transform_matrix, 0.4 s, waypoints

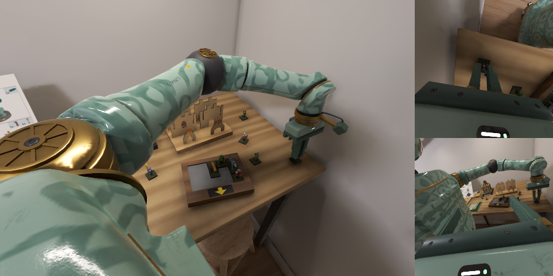R 353 -135 1144, -18 98 -7, 98 17 -12, 110. L 599 227 890, -2 -15 -99, -99 15 -1, 14. Base. Head 55 43. Camera 133 67 1333, 42 59 -68, 81 -58 0
right matrix: 0.102 0.978 -0.180 0.353 0.089 0.172 0.981 -0.135 0.991 -0.116 -0.069 1.144; gripper: 0.110
left matrix: -0.146 -0.989 -0.016 0.599 -0.977 0.147 -0.153 0.227 0.153 -0.007 -0.988 0.890; gripper: 0.014
base: 0.000 0.000 0.000
head: 0.951 0.753

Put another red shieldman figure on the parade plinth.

right matrix: 0.100 0.978 -0.180 0.352 0.088 0.172 0.981 -0.135 0.991 -0.114 -0.069 1.144
left matrix: 0.027 -1.000 0.012 0.569 -0.988 -0.028 -0.152 0.235 0.152 -0.008 -0.988 0.942; gripper: 0.012
